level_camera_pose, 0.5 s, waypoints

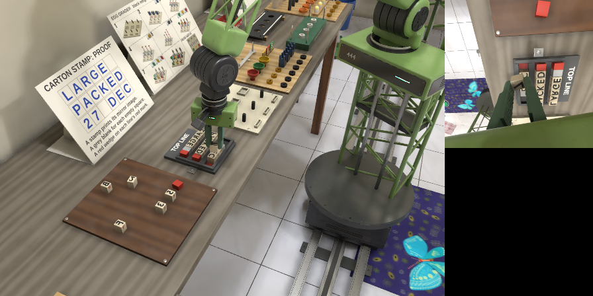R -21 713 857, 0 100 0, -97 0 24, 21. Base. Camera 1611, 0 64 77, 100 0 0
R495678464500600500403500524021 B500500500

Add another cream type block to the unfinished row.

R501684485500600500409500542011
